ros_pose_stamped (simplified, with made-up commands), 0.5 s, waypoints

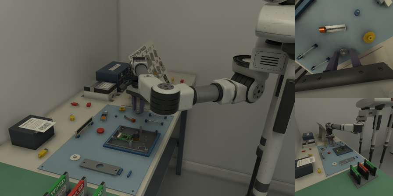R 699 16 25, 0 1 -100, 98 -21 0, 34. Base. Camera 192 977 584, 39 -82 -42, -90 -44 3
pose: {position: {x: 0.6994, y: 0.0160, z: 0.0252}, orientation: {x: -0.779, y: -0.627, z: -0.003, w: 0.003}}
gripper: {position: 0.0345}
base: {forward: 0.0000, left: 0.0000, turn_left: 0.000}

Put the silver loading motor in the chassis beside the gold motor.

pose: {position: {x: 0.6995, y: 0.0161, z: 0.0183}, orientation: {x: -0.779, y: -0.627, z: -0.006, w: -0.002}}
gripper: {position: 0.0195}
